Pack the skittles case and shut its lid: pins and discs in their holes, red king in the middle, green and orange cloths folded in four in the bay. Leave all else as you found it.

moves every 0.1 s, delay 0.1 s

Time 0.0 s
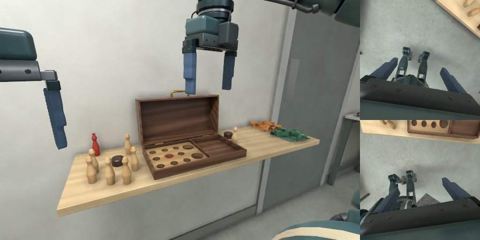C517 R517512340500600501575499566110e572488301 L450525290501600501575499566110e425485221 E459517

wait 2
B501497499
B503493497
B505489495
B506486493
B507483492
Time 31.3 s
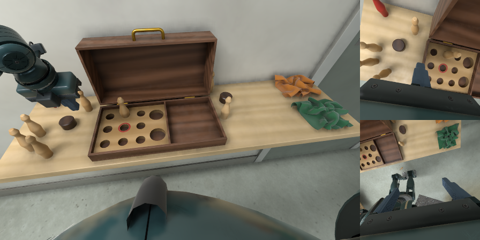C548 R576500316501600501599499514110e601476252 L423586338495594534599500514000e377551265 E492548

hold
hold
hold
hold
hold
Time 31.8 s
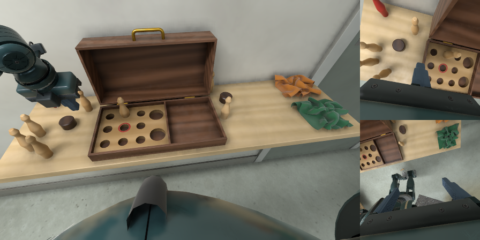C548 R576500316501600501599499514110e601476252 L423586338495594534599500514000e377551265 E492548

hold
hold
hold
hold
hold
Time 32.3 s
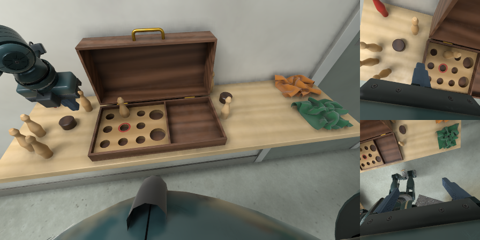C548 R576500316501600501599499514110e601476252 L423586338495594534599500514000e377551265 E492548

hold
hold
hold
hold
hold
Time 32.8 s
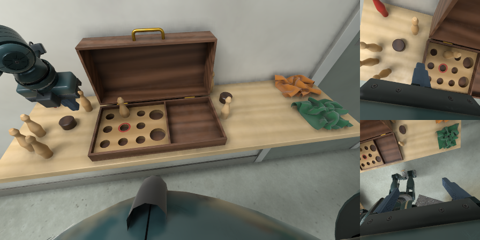C548 R576500316501600501599499514110e601476252 L423586338495594534599500514000e377551265 E492548

L493500495499500500540
L485500489497500500540
L476500482495500499540
L470501477494500499538
L467501475494500499500
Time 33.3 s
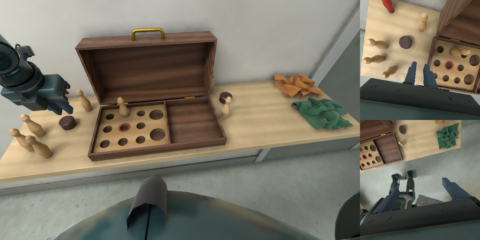C548 R576500316501600501599499514110e601476252 L414586331496596528599500514028e373549257 E492548

L467501475494500499500
L466500475494500499500
L467501476494500499500
L474507481495500500500
L484513488497500500500
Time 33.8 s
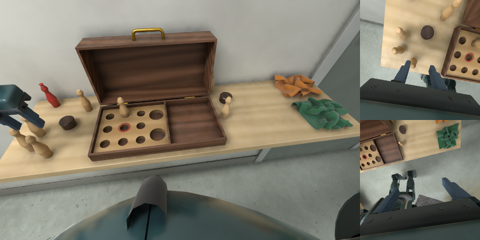C548 R576500316501600501599499514110e601476253 L398587318498598519599500514048e368546242 E492548

L492515494498500500500
L497512498
L500507500
L501503500
hold
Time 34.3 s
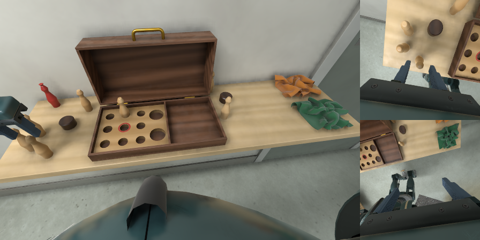C548 R576500316501600501599499514110e601476252 L396592317497599517599500514048e367547240 E492548

L500500500
L500500500
L500505500
L500510500
L500517501
L500522501
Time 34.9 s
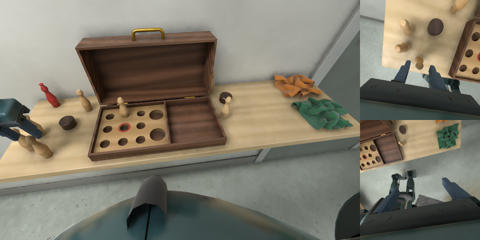C548 R576500316501600501599499514110e601476253 L396595317498598517599500514048e367548239 E492548

L500524500
L500524500
L500524500
L501524501
L500520501
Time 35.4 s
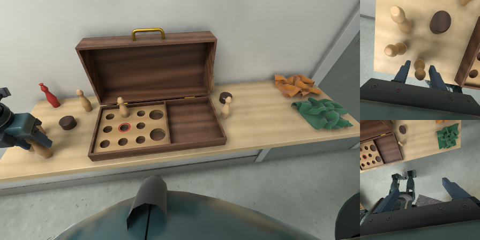C548 R576500316501600501599499514110e601476253 L396608317497599517599500514048e368551240 E492548

L500514501
L500507499
hold
hold
L500500500500499500496
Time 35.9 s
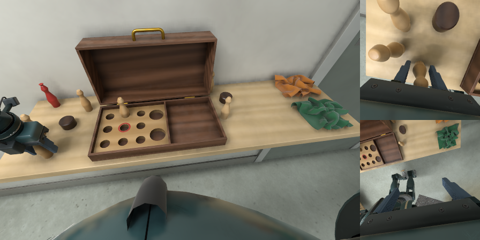C548 R576500316501600501599499514110e601476253 L396613317497599517599500514048e368552240 E492548

hold
L500500500500500500496
L500500500500501500496
L500500500500500500496
L500500500500500500496
